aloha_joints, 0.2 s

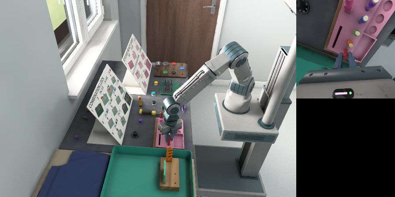R joints -59 37 -27 102 22 47 81, 464 323 70, 0 1 -100, -87 -50 -1, 17. Torso joints 470. Base. Camera 492 1189 1005, 7 -79 -61, -100 -9 0
[-1.024, 0.637, -0.474, 1.774, 0.386, 0.815, 1.411, 0.15, 0.470, 0.000, 0.000, 0.000]

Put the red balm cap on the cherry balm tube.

[-1.024, 0.639, -0.473, 1.775, 0.387, 0.813, 1.411, 0.29, 0.470, 0.000, 0.000, 0.000]
